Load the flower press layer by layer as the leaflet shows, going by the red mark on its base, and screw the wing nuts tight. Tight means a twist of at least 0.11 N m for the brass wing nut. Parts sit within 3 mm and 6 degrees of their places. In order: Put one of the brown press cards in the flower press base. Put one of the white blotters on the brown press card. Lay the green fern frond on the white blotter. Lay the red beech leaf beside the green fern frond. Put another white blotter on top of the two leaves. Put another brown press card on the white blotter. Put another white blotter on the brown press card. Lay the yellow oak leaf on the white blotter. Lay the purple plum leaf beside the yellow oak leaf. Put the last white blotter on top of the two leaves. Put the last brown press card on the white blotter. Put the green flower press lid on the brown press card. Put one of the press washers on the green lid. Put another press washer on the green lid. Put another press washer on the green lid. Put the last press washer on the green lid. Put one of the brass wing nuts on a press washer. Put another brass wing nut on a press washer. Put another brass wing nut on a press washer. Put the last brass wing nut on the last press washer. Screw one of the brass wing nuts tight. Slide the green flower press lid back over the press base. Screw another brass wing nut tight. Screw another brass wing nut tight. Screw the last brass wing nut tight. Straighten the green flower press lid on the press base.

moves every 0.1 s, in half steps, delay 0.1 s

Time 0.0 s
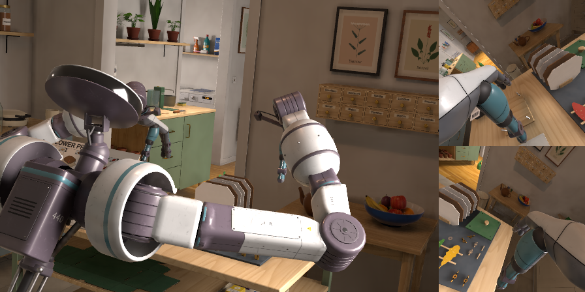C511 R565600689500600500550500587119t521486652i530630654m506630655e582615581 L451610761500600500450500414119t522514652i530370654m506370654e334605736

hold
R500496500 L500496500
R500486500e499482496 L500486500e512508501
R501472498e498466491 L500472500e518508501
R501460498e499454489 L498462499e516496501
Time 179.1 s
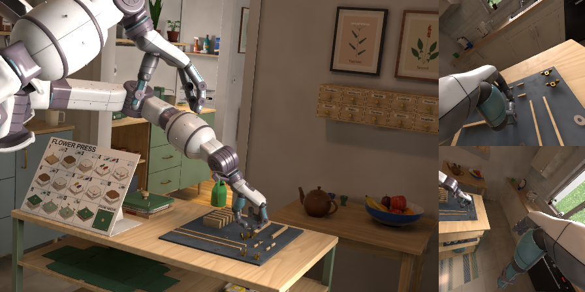C511 R472539575500600500595500533119t521486652i530630654m506630655e379544498 L535655719501600499403501523001t524459633i527429635m509444581e422559792

L433486578499498502500e434480576
L431488578e431482571
L433486580e428482566
L431490580501498502500e427486564
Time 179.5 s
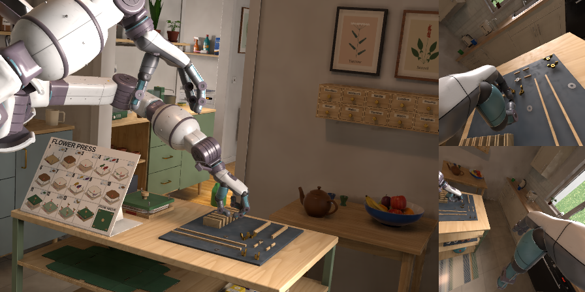C511 R473539575501600500595500533119t521486652i530630654m506630655e379544498 L519651738501600499402501522001t524459633i527429635m509444581e406555808

L429492579e424488561
L431492578499498502500e420488558
L433488578e418484553
L431492580499498502500e417486549
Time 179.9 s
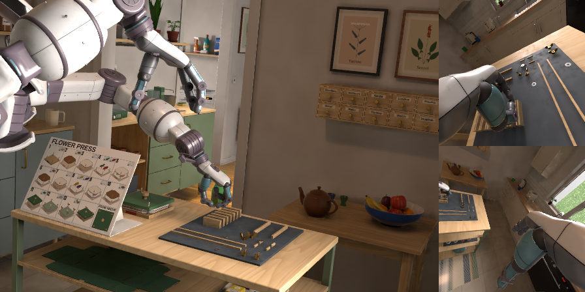C511 R473539575501600500595500533119t521486652i530630654m506630655e379544498 L503649755501600499402501520001t524459633i527429635m509444581e388553820

L431490580e414488545
L431490578499498502500e413490541
L431490578e412490537
L431490578501498502500e411492532
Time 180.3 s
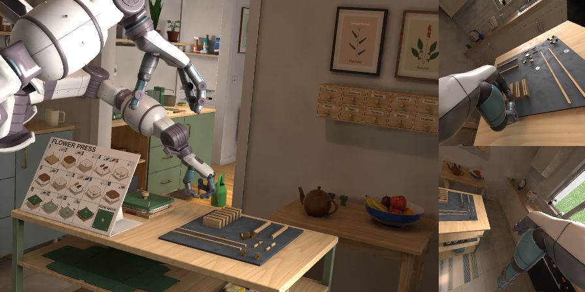C511 R473539575501600500595500533119t521486652i530630654m506630655e379544498 L488647771501600499402501519001t524459633i527429635m509444581e369551829

L433490578e408494529
L431492578499498502500e407496525
L432498574499498502500e411500520
L440500570500498500500e416504515
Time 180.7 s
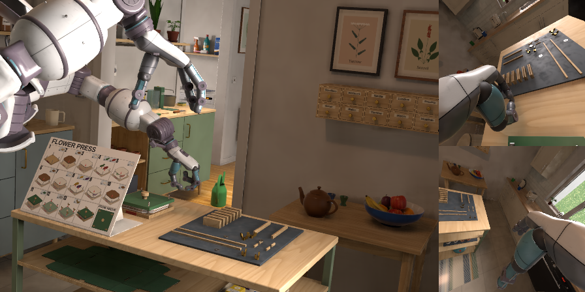C511 R473539575500600500595500533119t521486652i530630654m506630655e379544498 L474645786501600499402501518001t524459633i527429635m509444581e348551835

L449512560e435506510
L457526546499498502500
L478534527
L495538511
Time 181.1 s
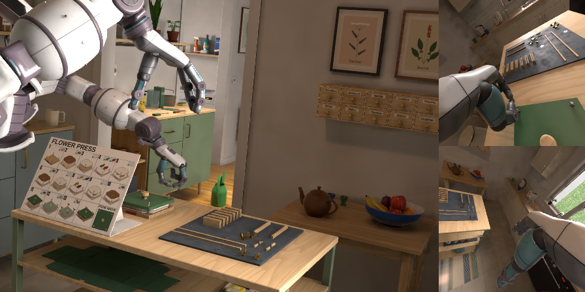C511 R472539575501600500595499533119t521486652i530630654m506630655e379545498 L464650798501600499401501516001t524459633i527429635m509444581e337553836

L500528500501500502500
hold
L500500500
hold
